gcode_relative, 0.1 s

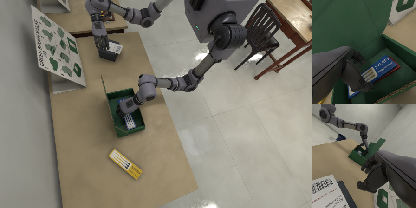R 536 -125 931, -2 34 -94, -3 94 34, 34, tips 15 22 124, 23 71 125, 5 72 125, -13 72 121, -33 72 109. L 503 284 852, 1 0 -100, -100 -3 -1, 60, tips 15 -9 124, 24 -85 126, 5 -84 126, -14 -85 122, -36 -84 110. Base. Camera 574 608 1718, -26 -33 -91, -94 30 17

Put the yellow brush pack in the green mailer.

T1 G91 G1 X0.0 Y0.0 Z0.0 A0.0 B0.0 C0.0 S33.8
T2 G91 G1 X-5.6 Y0.2 Z13.7 A0.0 B0.0 C0.0 S60.5
